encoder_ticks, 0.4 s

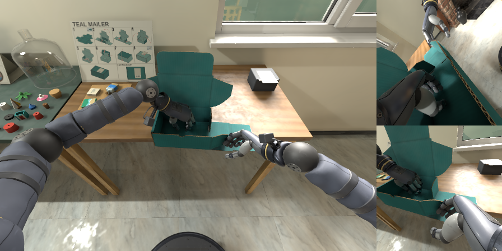R joints 10 58 -28 133 43 -48 72, 437 -141 820, 3 66 -75, 100 -5 0, 37, tips 15 21 124, 20 72 125, 4 73 125, -13 73 122, -27 76 110. L joints 65 29 -71 86 88 -62 -47, 554 24 798, 15 -2 -99, 5 100 -1, 24, tips 15 -27 124, 21 -65 125, 4 -68 125, -12 -67 121, -28 -69 109. Torso joints 592. Base. Head 0 49. Camera 126 0 1300, 66 0 -75, 0 -100 0
2159,2710,1727,3558,2537,1498,2863,37,15,21,124,20,72,125,4,73,125,-13,73,122,-27,76,110,2791,2374,1242,3025,3052,1347,1511,24,15,-27,124,21,-65,125,4,-68,125,-12,-67,121,-28,-69,109,592,0,0,2048,2048,2603

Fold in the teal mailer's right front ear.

2243,2607,1689,3502,2541,1464,2854,37,15,20,124,22,73,126,4,73,125,-13,72,122,-27,77,110,2787,2372,1237,3019,3049,1346,1507,30,16,-24,125,22,-71,127,4,-68,125,-12,-67,122,-28,-70,109,591,0,0,2048,2048,2603
